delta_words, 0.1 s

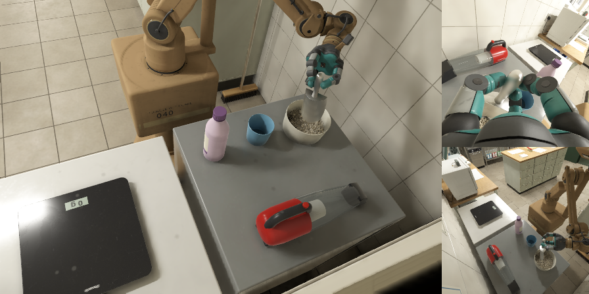R 335 589 638, -44 25 -86, -85 20 49, 19, tips 0 -27 119, 14 8 115, -14 8 115. Camera 858, 8 83 55, 100 -10 0

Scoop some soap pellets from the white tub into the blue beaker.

R right 10 up 9 away 22 tipnear 7 ccw 2 tipleft 4 close 15t500518488i502492498m497493499
